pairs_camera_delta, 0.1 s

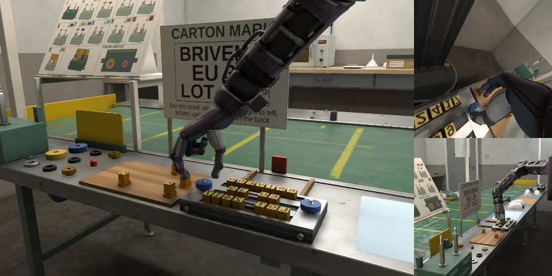R -12 58 566, 0 97 25, -100 0 3, 38, tips 13 14 104, 20 64 105, 5 65 105, -8 34 55, -18 33 50. Base. Camera 242, -1 -97 -24

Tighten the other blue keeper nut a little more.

position x=+5 y=-2 z=-3 rotation rx=+0.9 ry=-4.6 rz=-2.1 grip=+1 thumb thumb_x=+0 thumb_y=+0 thumb_z=+0 index index_x=+0 index_y=+0 index_z=+0 middle middle_x=+1 middle_y=+1 middle_z=+0 ring ring_x=+0 ring_y=+0 ring_z=+0 little little_x=+0 little_y=+0 little_z=+0 | base forward=+0 left=+0 turn_left=+0.0
